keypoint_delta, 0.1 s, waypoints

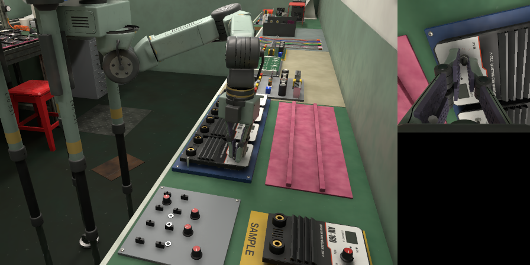R 93 410 709, 0 100 1, -89 0 47, 10. Base. Camera 1264, 0 45 89, 100 0 0

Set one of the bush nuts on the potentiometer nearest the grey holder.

R500500501506500495494500501 B500500500
